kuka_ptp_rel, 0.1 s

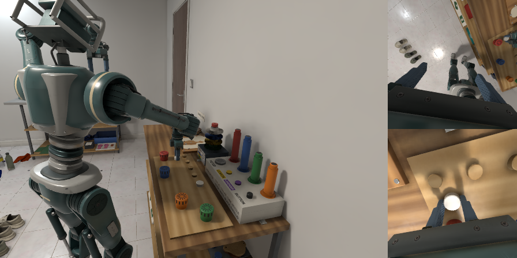R joints 61 34 -84 76 69 -74 90, 507 -203 24, 0 0 -100, -73 -68 0, 36. L joints -24 134 58 105 135 -99 50, 353 221 504, 0 0 -100, 0 -100 0, 110. Torso joints 493. Base. Camera -439 -755 583, 86 40 -32, 44 -90 5

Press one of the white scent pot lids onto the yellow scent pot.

R: PTP_REL {A1 1.47, A2 1.56, A3 -0.73, A4 2.03, A5 1.19, A6 -0.58, A7 0.45}
R: GRIP(23.6)
L: PTP_REL {A1 -0.03, A2 0.00, A3 -0.02, A4 0.06, A5 -0.03, A6 0.06, A7 0.03}
